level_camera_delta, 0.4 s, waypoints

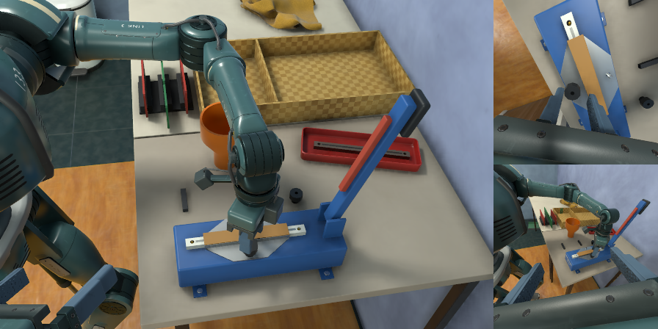R -181 488 273, 32 39 87, 91 -38 -17, 110. L 39 734 504, 0 100 0, 41 0 91, 39. Base. Camera 847, 3 74 68, 100 -4 0

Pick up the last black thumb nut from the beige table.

R500500500 L514496543500444501500 B500500500
